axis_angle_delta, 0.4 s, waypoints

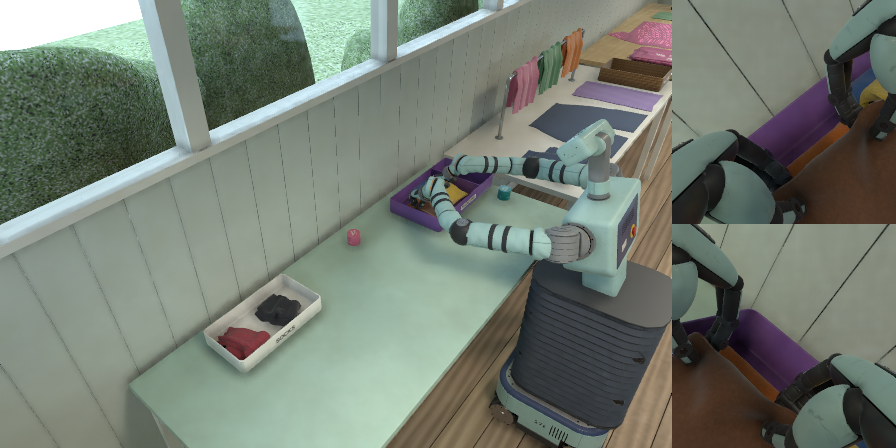R 722 -51 71, 4 24 -97, 99 10 7, 5, tips 15 33 103, 17 52 105, 4 51 104. L 722 41 70, 4 -24 -97, -99 11 -7, 6, tips 14 -34 103, 17 -51 105, 4 -52 104. Base. Camera -154 1564 1267, 53 -60 -59, -77 -64 -5

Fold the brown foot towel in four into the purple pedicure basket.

right position: 2.3 0.0 -1.0; rotation: 0.16 -0.99 0.03 1.2; gripper: 0.0; thumb: 0.0 1.4 -0.6; index: -0.1 -1.1 -0.4; middle: 0.0 -0.4 -0.1
left position: 2.3 -0.1 -1.0; rotation: -0.37 -0.93 -0.04 0.7; gripper: 0.0; thumb: 0.1 -1.3 -0.5; index: 0.0 1.0 -0.3; middle: 0.0 0.4 -0.2
